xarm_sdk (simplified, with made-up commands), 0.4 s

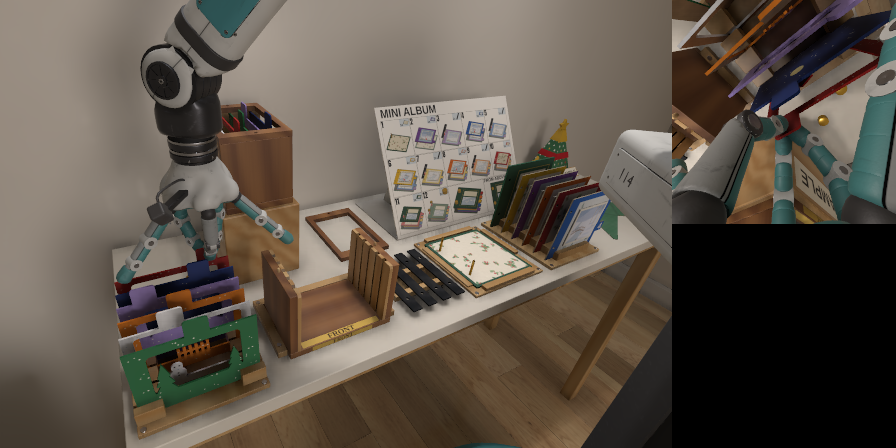R 678 -53 140, 0 0 -100, 62 -79 0, 3, tips 0 -7 145, 113 -37 129, 7 9 146, -7 8 146, -113 -37 129. Camera 422 385 486, 12 -85 -52, -98 -17 5
arm.set_servo_cartesian([677.6, -53.5, 139.6, 179.9, -0.1, 38.0])
arm.set_gripper_position(18)
arm.move_thumb(0.0, -6.9, 144.8)
arm.move_index(113.0, -36.8, 129.0)
arm.move_middle(7.0, 8.8, 145.5)
arm.move_ring(-6.7, 8.5, 145.8)
arm.move_little(-113.0, -36.8, 129.0)

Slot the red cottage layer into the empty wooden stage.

arm.set_servo_cartesian([677.9, -53.7, 144.3, 179.9, -0.1, 37.9])
arm.set_gripper_position(0)
arm.move_thumb(0.0, 2.7, 140.3)
arm.move_index(112.7, -36.7, 128.8)
arm.move_middle(1.7, 2.8, 142.2)
arm.move_ring(-1.8, 3.5, 142.8)
arm.move_little(-112.7, -36.7, 128.8)
